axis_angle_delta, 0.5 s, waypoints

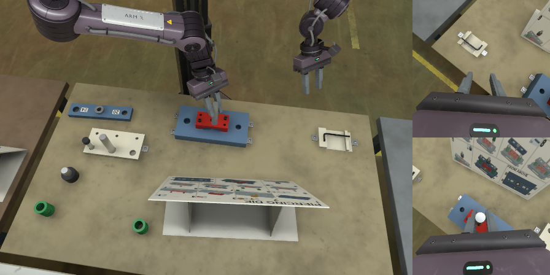R 439 -65 176, 44 12 -89, 26 -97 0, 19. L 434 282 154, 50 7 -86, 15 -99 0, 40. Base. Camera 888 -227 902, -45 13 -89, 29 96 -1

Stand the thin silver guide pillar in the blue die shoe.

right position: 0.3 9.0 -4.3; rotation: 0.00 0.02 1.00 17.4; gripper: 0.0
left position: 0.0 0.1 -0.1
base: 0.0 0.0 0.0
